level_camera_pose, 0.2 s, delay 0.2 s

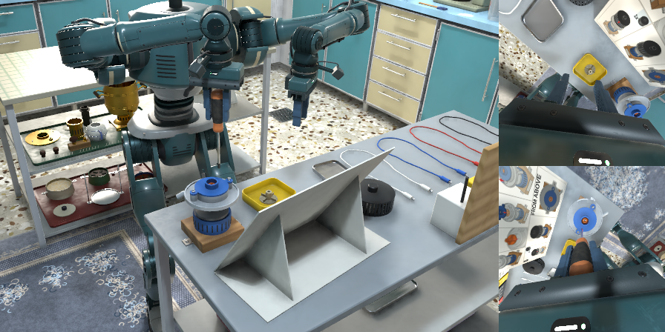R -62 486 1033, 0 100 -1, -98 0 21, 29. L 148 570 1206, -1 100 0, -38 -1 -93, 47. Base. Camera 822, 1 51 86, 100 -2 0
R485621508500600499402500521029 L537642551499600500462499407047 B500500500

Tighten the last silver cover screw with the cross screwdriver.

R488624510500600500418500442000
